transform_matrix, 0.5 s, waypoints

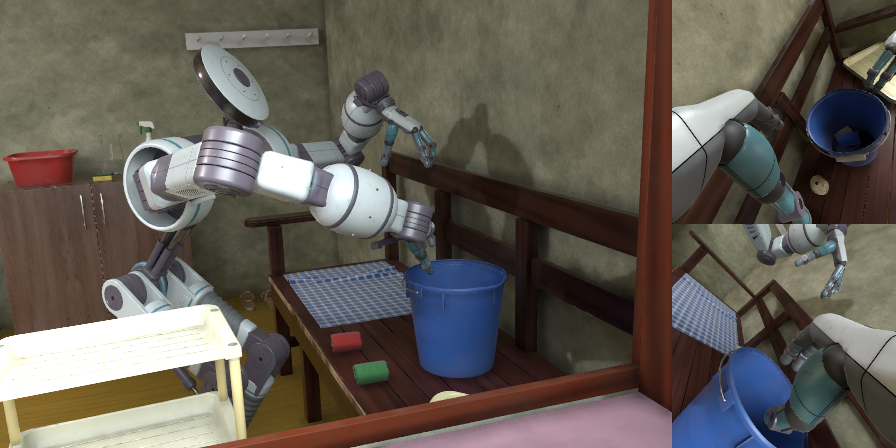R 695 100 354, 8 55 -83, -40 78 48, 70, tips 21 13 153, 30 103 155, 6 104 155. L 516 398 550, 0 0 -100, -100 0 0, 119, tips 21 14 152, 30 -130 154, 6 -130 154. Camera 1305 -1414 817, -49 84 -22, 87 49 -6
right matrix: -0.912 -0.403 0.076 0.695 -0.299 0.781 0.548 0.100 -0.280 0.477 -0.833 0.354; gripper: 0.070; thumb: 0.021 0.013 0.153; index: 0.030 0.103 0.155; middle: 0.006 0.104 0.155
left matrix: 0.000 -1.000 0.000 0.516 -1.000 0.000 0.000 0.398 0.000 0.000 -1.000 0.550; gripper: 0.119; thumb: 0.021 0.014 0.152; index: 0.030 -0.130 0.154; middle: 0.006 -0.130 0.154

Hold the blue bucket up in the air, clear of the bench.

right matrix: -0.998 -0.046 -0.048 0.719 -0.064 0.865 0.498 0.098 0.018 0.500 -0.866 0.335; thumb: 0.022 0.013 0.153; index: 0.030 0.104 0.155
left matrix: 0.000 -1.000 0.000 0.516 -1.000 0.000 0.000 0.397 0.000 0.000 -1.000 0.550
